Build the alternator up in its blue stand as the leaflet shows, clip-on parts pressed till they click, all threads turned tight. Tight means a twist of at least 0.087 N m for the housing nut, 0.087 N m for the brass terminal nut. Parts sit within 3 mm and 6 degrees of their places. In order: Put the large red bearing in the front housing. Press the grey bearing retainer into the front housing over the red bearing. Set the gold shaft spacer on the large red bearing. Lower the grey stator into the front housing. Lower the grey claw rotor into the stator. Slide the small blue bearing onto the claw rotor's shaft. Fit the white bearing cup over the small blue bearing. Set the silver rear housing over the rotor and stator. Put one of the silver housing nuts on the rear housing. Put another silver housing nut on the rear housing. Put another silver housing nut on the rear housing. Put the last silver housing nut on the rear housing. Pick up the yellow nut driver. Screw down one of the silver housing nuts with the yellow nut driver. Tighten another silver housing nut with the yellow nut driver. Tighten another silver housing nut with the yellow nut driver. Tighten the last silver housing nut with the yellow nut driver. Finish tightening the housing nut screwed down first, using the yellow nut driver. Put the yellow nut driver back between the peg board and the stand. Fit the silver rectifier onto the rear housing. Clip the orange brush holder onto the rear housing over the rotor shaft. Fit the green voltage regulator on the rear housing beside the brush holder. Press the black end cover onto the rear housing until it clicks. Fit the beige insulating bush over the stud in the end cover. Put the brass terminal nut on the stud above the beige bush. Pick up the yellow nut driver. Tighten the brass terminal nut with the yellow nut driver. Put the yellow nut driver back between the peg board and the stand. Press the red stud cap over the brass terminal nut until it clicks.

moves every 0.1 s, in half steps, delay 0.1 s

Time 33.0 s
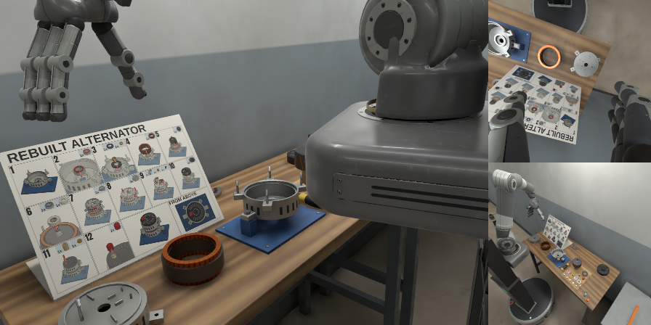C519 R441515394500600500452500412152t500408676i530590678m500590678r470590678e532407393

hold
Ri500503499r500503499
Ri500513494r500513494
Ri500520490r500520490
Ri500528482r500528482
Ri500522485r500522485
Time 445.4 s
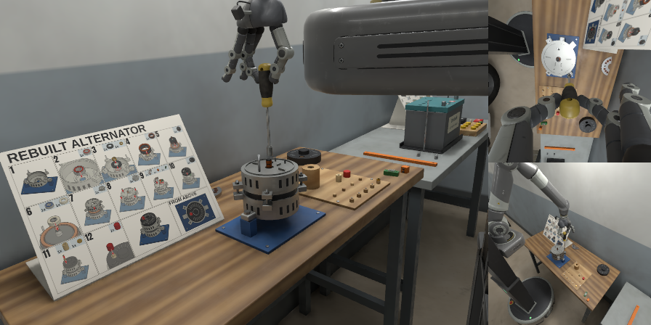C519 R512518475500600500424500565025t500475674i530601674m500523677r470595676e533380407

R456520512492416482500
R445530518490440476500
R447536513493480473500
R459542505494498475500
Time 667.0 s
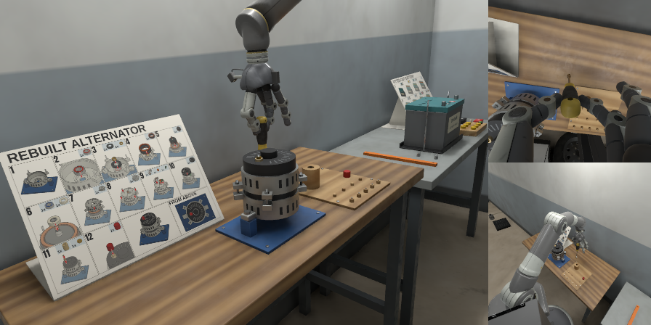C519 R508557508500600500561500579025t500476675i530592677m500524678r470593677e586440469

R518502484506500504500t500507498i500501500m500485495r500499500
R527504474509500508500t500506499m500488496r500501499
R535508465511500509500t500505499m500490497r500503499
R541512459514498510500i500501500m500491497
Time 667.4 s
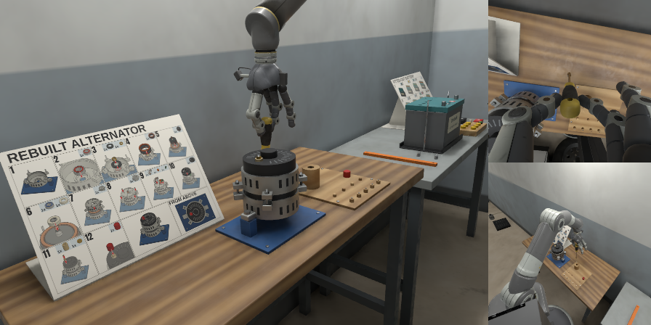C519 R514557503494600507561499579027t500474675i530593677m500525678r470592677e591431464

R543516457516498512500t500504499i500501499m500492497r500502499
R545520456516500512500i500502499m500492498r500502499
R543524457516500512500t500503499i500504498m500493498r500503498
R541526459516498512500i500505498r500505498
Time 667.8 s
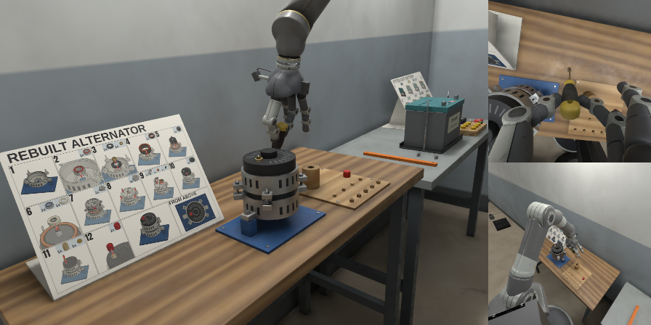C519 R522560495485597517561495579027t500474675i530594676m500525677r470595676e595424456

R539528464516498512500i500505498r500505498
R534526468514500510500i500505498r500505498
R531526471511500509500i500504498m500494499r500504498
R531530473511500509500i500504498
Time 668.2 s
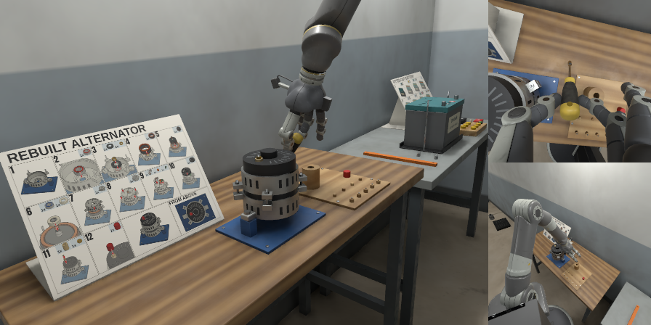C519 R531567487476593528561492579028t500474676i530601674m500525677r470601673e593420438

R533534472511500507500r500503498
R533538472508498506500
R534540476506500504500i500502499r500502499
R532542481e465536444
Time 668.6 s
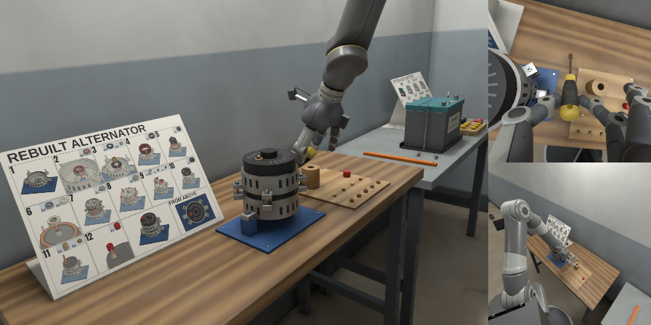C519 R537574481471590533560490579028t500474676i530603672m500525678r470604672e588424425

R530546484502500499500e464540455
R527548485e467542469
R523548488e469542476
R522544491e471540482
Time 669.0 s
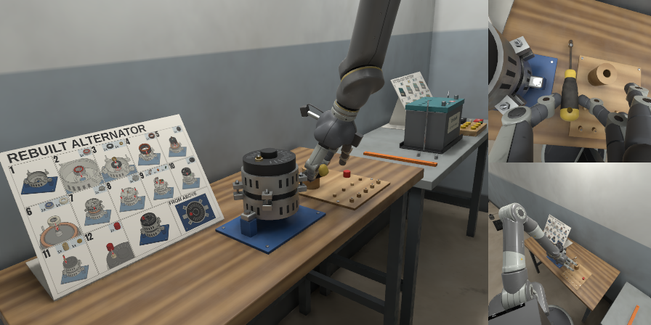C519 R543584478471589534561490579028t500474676i530604672m500525678r470605671e581432416

R516540493
R513536494
R508532493500502500500
R504530492500504500500
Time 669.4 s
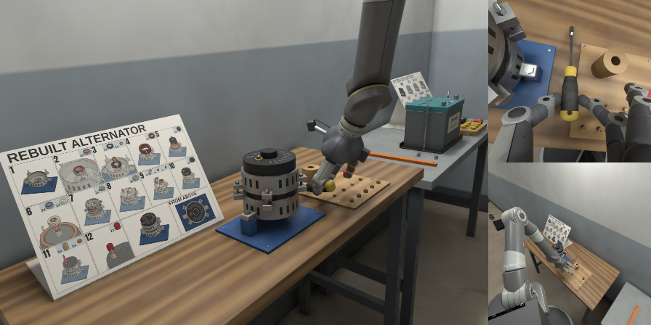C519 R547593477471589534561489579028t500474676i530604672m500525678r470605671e575441412

R501528491500504500500
R499524490500506500500
R497522490500508500500
R498516492
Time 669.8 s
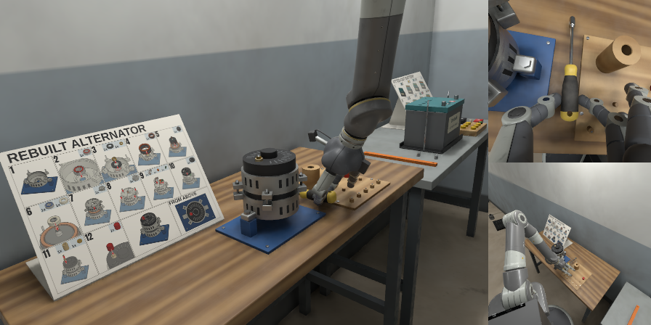C519 R547599475472589535564490576028t500474676i530604672m500525678r470605671e571447409

R498510494500502500500
R499504496500502500500
hold
hold
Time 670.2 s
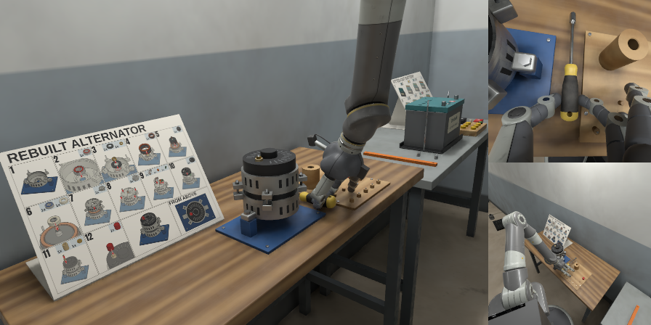C519 R546601474473589536566489574028t500474676i530604672m500525678r470605671e570450407

hold
hold
R501500502
R501502502
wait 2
Rt500502499m500497499
Rt500501500m500499500
Rt500499500m500501500
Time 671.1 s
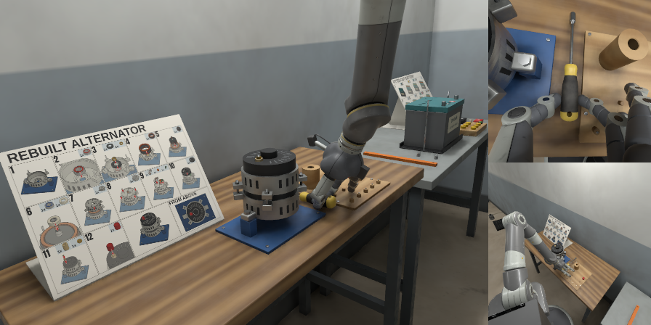C519 R546601474473589536566489575028t500473676i530604672m500524678r470605671e570450407

Rt500498500m500503500
Rt500496500m500505500
Rt500496500
Rt500496500m500506501
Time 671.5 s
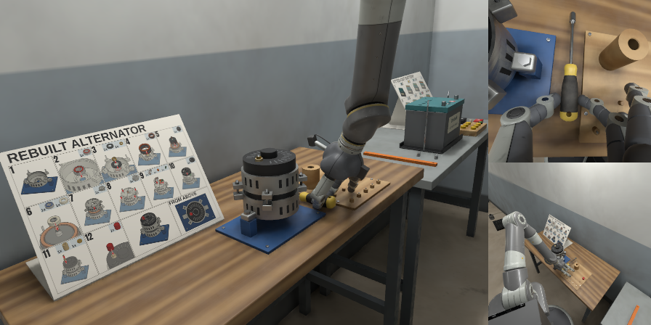C519 R546601474473589536566489575030t500472676i530604672m500525677r470605671e570450408

Rt500496500m500506501
Rm500506501
Rt500496500m500507501
Rm500508502
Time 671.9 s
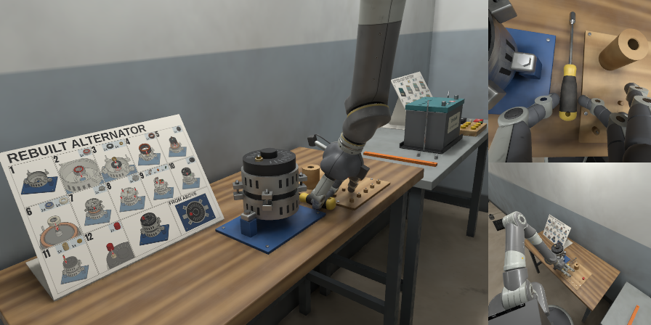C519 R546601474473589536566489575033t500469675i530604672m500526677r470605671e570450408

R500500500t500496501m500509502
hold
R500498500
R499490498t500497501m500503501
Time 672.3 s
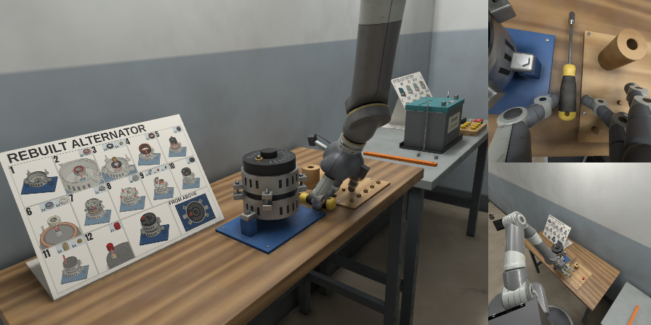C519 R547601474474589536566489574043t500468675i530604672m500534678r470605671e570449408

R497478499m500498500
R500462500t500499500i500501499m500496499r500501499
R500448500t500501500i500510493r500510493
R498438501i500515490r500515490
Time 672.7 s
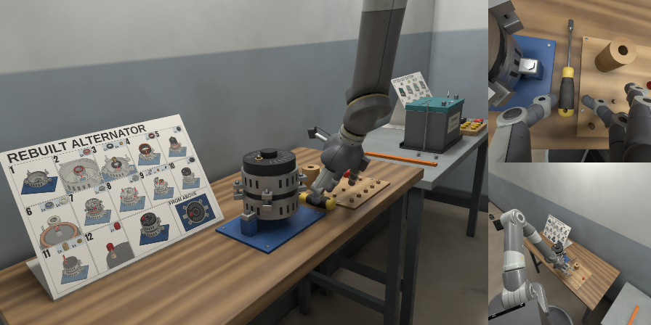C519 R546593474473589536566490575042t500466676i530606670m500532678r470607670e575441409

R501434502i500515489m500499500r500515489
R500432500i500511492r500511492
R500430500i500505495r500506495
R500430500i500505496r500504497
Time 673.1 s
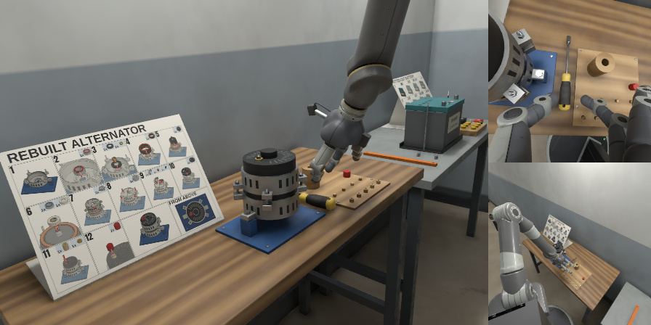C519 R547580474473589536566490575041t500467676i530619662m500531678r470622659e583431410

R500432500i500505496
R500432500i500503497r500502498
R500436500i500503497
R498446501i500502498
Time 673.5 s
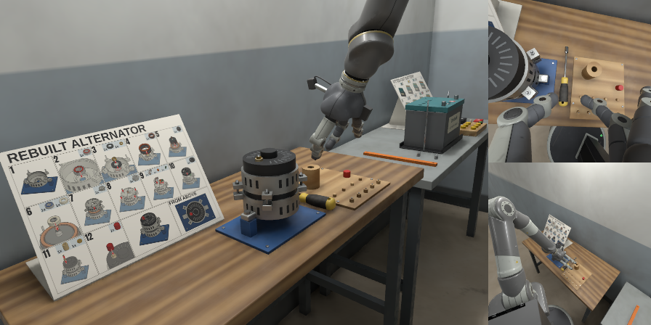C519 R547564474473589536566490575041t500467676i530622659m500531678r470624658e597418412

R499462503r500502498
R498476501r500503497
hold
hold
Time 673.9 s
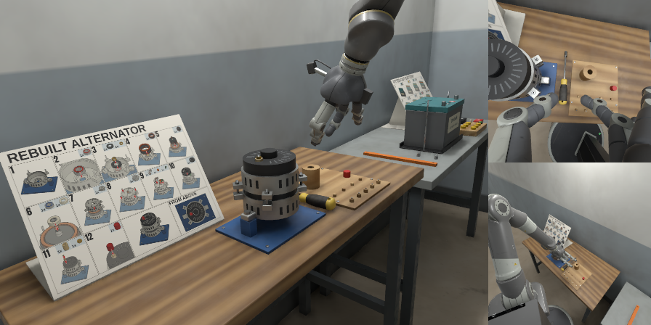C519 R547556474473589536566490575041t500467676i530624657m500531678r470623659e606412413

hold
hold
Rt500499501m500502501
Rt500487504m500513504
Rt500466506m500534505
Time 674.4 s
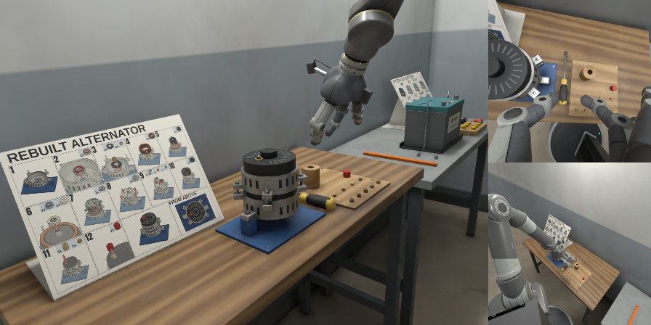C519 R547556474473589536566489575041t500467676i530624657m500531678r470622659e606412413

Rt500452502m500545502
Rt500455497m500546496
Rt500470495m500530494
Rt500484496m500516496
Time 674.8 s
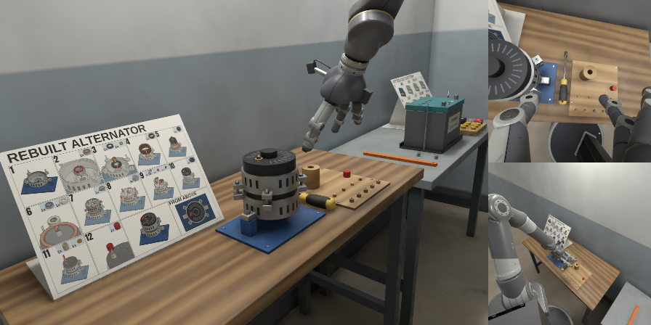C519 R547556474473589536566489575126t500426681i530624657m500575682r470622659e606412413

Rt500490497
hold
Rt500503499m500492500r500502498
R500498500t500511499m500488500
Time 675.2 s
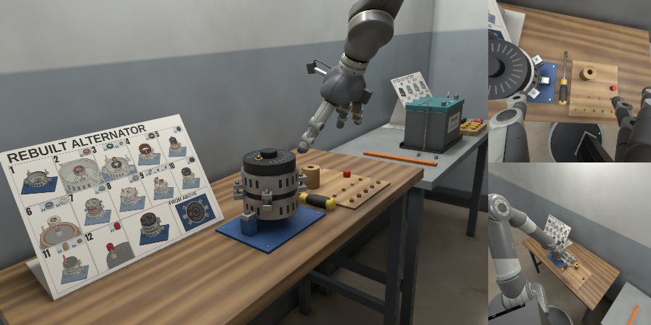C519 R547556474473589536566489575152t500408676i530624657m500591678r470622659e606412413

Rm500489499
Rt500509499m500490499
Rt500507500m500489500
Rt500507500m500488500
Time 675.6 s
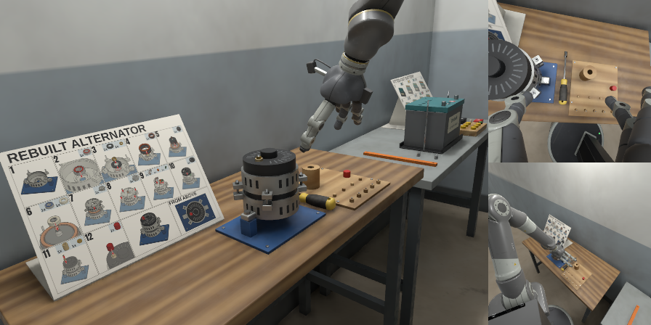C519 R547556474473589536566489575134t500420676i530624657m500577678r470621660e606412413

Rt500507499m500487500
Rt500507499m500488500
Rt500507499m500488500
Rt500508500m500487500
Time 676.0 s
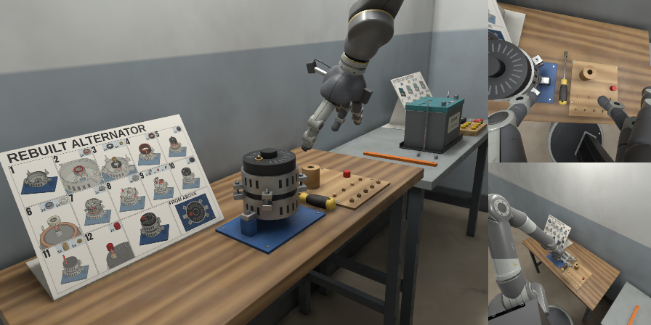C519 R546556474473589536566489575111t500428676i530624657m500562678r470621660e606412413

Rt500509500m500488500
Rt500509500m500488494
Rt500510500m500488489
Rt500510500m500487483
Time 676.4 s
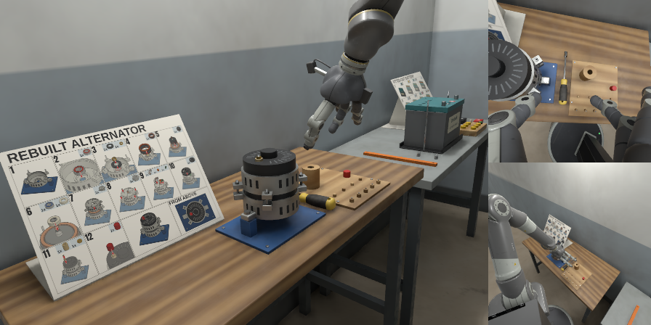C519 R546556474473589536566489575087t500437676i530624657m500547677r470621660e606412413

Rt500510500m500489487
Rt500510500m500489493
Rt500512493m500490498
Rt500512488m500495499
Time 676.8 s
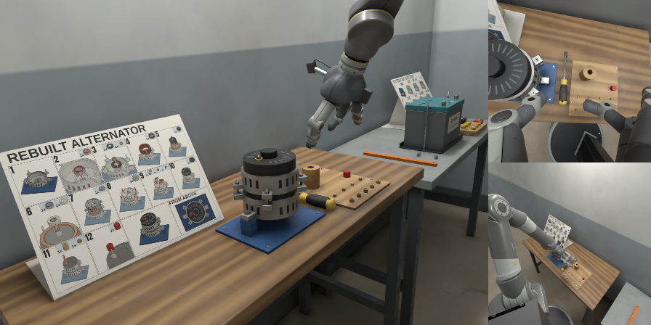C519 R546556474473589536566489575061t500447676i530624657m500532660r470621660e606412413

Rt500512485m500495500
Rt500512487m500497500
Rt500509492
Rt500507496
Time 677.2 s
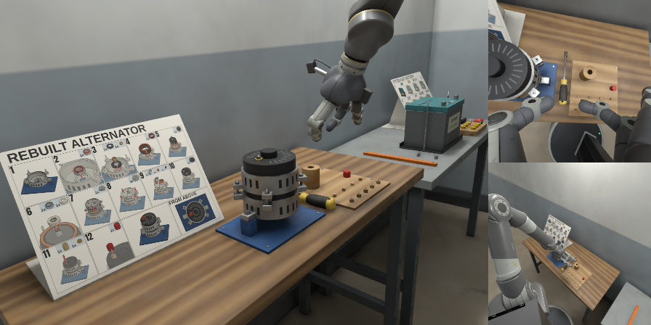C519 R546556474473589536566489575038t500463661i530624657m500525660r470621660e606412413

Rt500506500
Rt500505501
Rt500503501m500499500
Rt500504499i500497502m500494498r500501499
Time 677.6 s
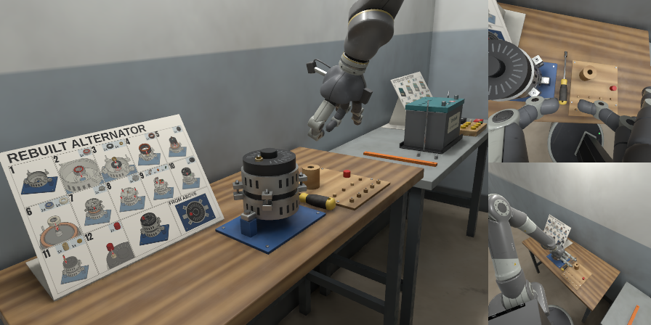C519 R546556474473589536566489575029t500471658i530624657m500523660r470621660e606412413

Rt500500499i500501500m500499500r500503497
Rt500504499i500498502m500494498r500502498
Rt500501501i500502498m500503501r500505496
R501500502t500501501
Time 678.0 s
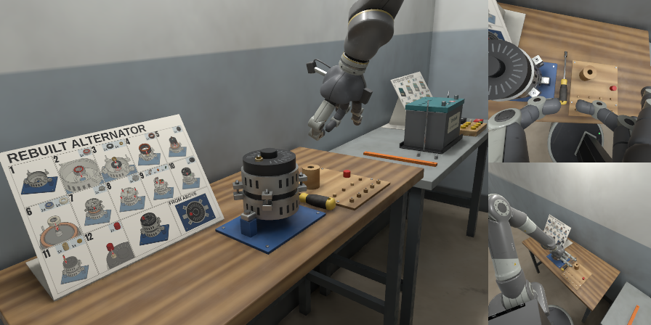C519 R546556474473589536566489575023t500473657i530624658m500520659r470620661e606412413

R504500505
R504502507497498499500
R506504511497496497500
R507508515497494497500
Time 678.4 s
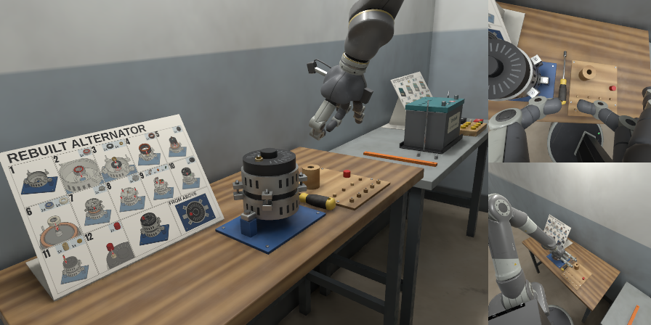C519 R547556475474590535565490575025t500474658i530624657m500523660r470625657e606412415

R509510516497492497500
R513510519495492497500
R514512523495492497500
R516516529494490496500
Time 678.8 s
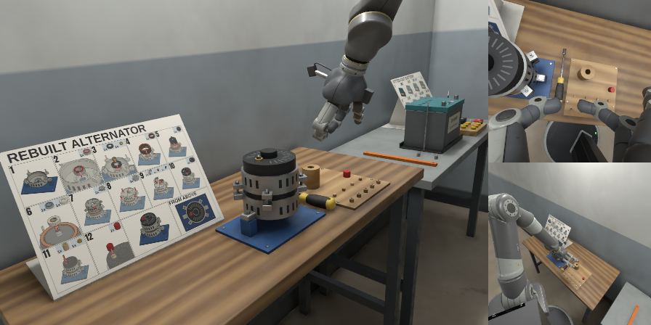C519 R549559478474591532561490579025t500474658i530624657m500523660r470625657e606411423

R516520529494490494500
R516520530492490494500
R518520530492488494500
R521522531494488494500
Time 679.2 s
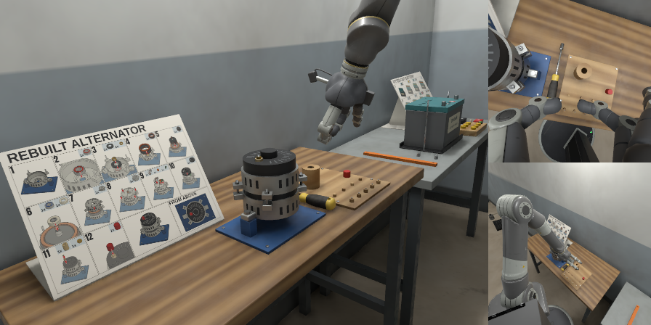C519 R552563484476593526554491583025t500474658i530624657m500523660r470625657e606411438

R519524534494488494500
R517524534492488494500
R520522536492488494500
R520522536494486494500
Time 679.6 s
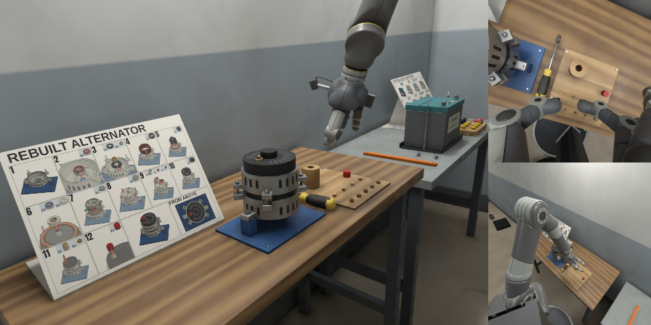C519 R557568492478596519546493589025t500474658i530624657m500523660r470625657e609414454

R519524534494486494500
R519526534494488494500e512520555
R521526533494488494500e510522549
R519524534496488493500e513522553
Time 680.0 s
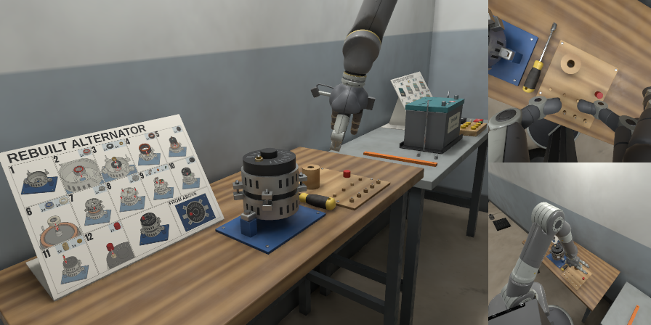C519 R561574500482598512536495593025t500474658i530624657m500523660r470625657e612418468

R520524536495488491500e512524551
R519524534495488491500e511526547
R519524534495488491500
R519522534496488493500
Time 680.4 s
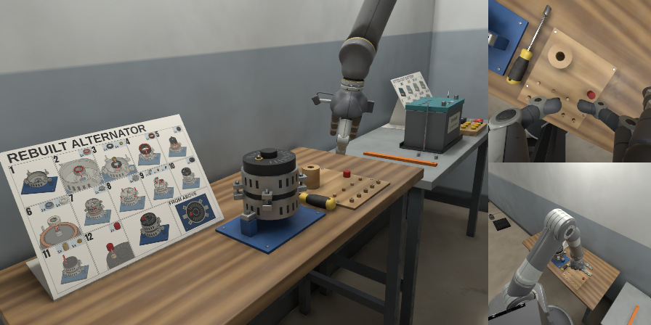C519 R565579507487599507526497596025t500474658i530624657m500523660r470625657e615423479

R519524534498488492500
R517524532498488492500
R516524530498488492500
R515524527498490492500
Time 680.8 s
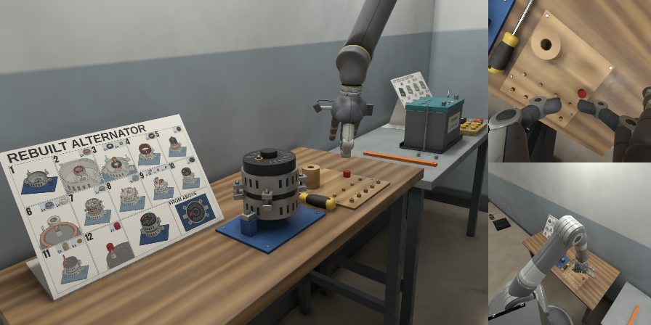C519 R570585515493600503516498599025t500474658i530624657m500523660r470625657e616429488

R514522523498492492500
R511520520498492494500
R509518516499494496500
R508514512499496496500
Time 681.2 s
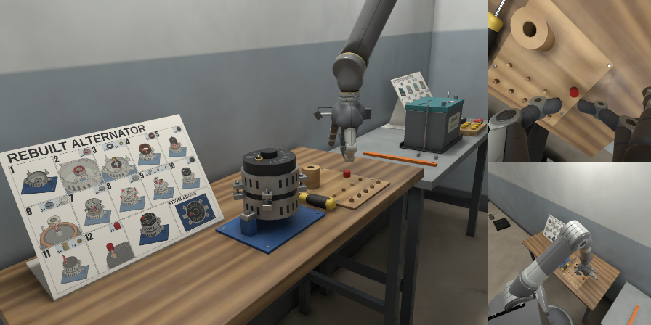C519 R573590520498600501509500600025t500474658i530624657m500523660r470625657e616435493

R506512511499496498500
R504512507
R501510504
R501506502
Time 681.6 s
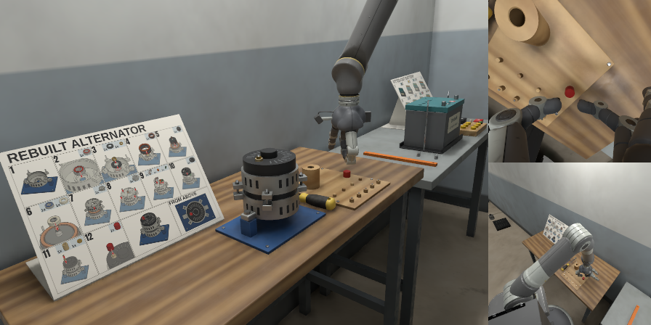C519 R574593522499600500506500600025t500474658i530624657m500523660r470625657e616438496

R500504500501498497500
R500502500
R500500500500500500500
hold
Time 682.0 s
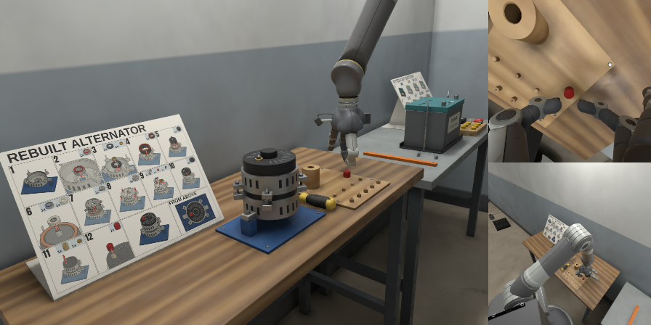C519 R574594523500600500505500600025t500474658i530624657m500523660r470625657e615439496

hold
hold
R500506500
R500512500
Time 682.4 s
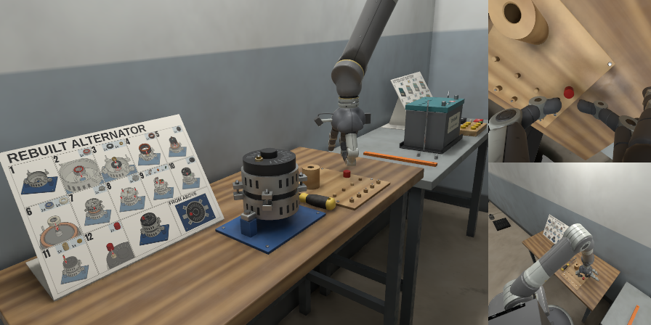C519 R574594523500600500505500600025t500474658i530624657m500523660r470625657e615439496

R499520498
R499526498
R500526500
R500520500
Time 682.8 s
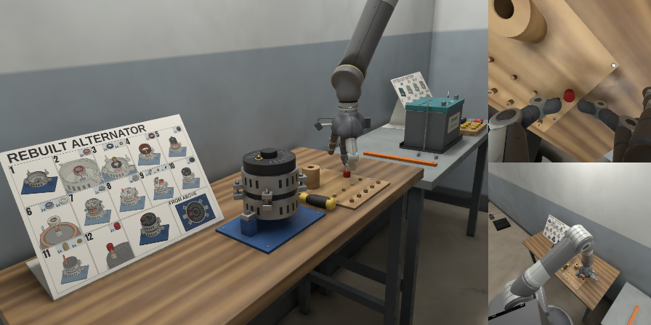C519 R574598522500600500505500600025t500474658i530624657m500523660r470625657e613442497

R500512500
R500506500
R500502500
hold
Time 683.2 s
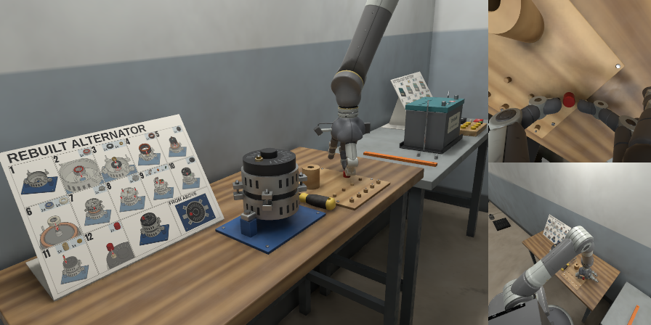C519 R574601523500600500505500600025t500474658i530624657m500523660r470625657e612444498

hold
Rt500506500m500495500
hold
Rm500495500
Rt500504500m500495500
Rm500495500
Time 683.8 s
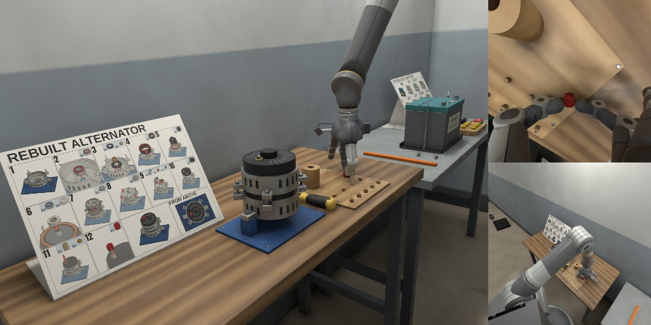C519 R574602523500600500505500600016t500479658i530624657m500519660r470625657e612444498

Rt500498500m500499500r500499500
Rt500501498i500499502m500496497r500497502
Rt500503497i500496504m500493496r500493506
Rt500505496i500493506m500492495r500492506
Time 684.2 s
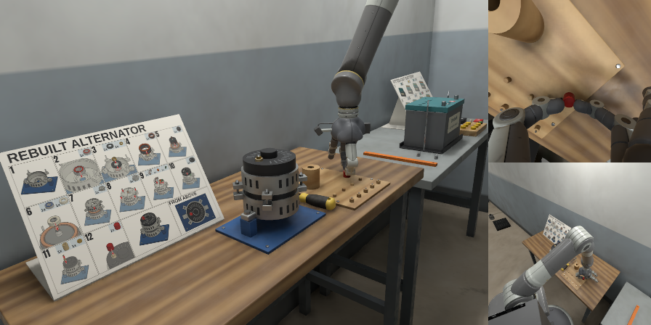C519 R574602523500600500505500600014t500479658i530624658m500517660r470622659e612444498

Ri500493506m500492496r500492506
Rt500507497i500492506m500491496r500492506
Ri500492506r500492505
Ri500492506r500492505
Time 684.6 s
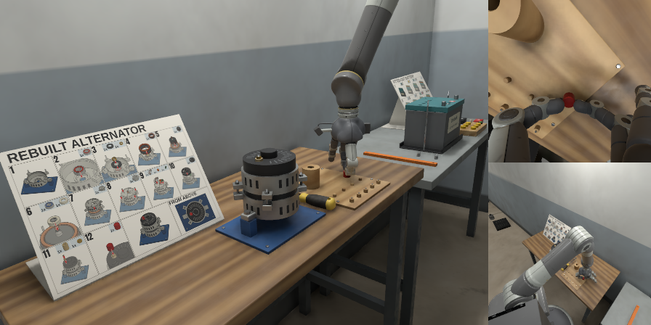C519 R574602523500600500505500600014t500479658i530616664m500517660r470614665e612444498

Rt500506497i500492505r500492505
Ri500492505m500490495r500492504
R500498500i500492505r500493504
R500494500i500492505r500493504
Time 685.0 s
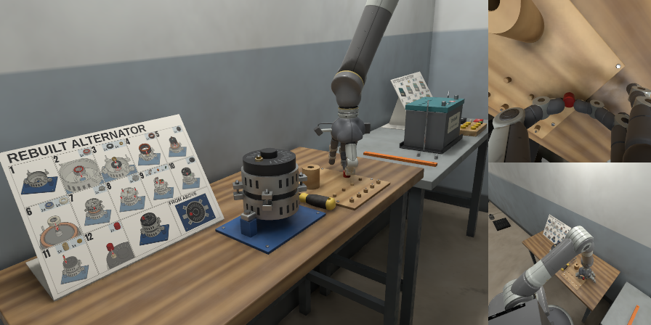C519 R574602523500600500505500600014t500480658i530606671m500517660r470603671e612444498

R500484500
R500472500r500495503
R496460495r500495502
R490450489500496500500e520466483
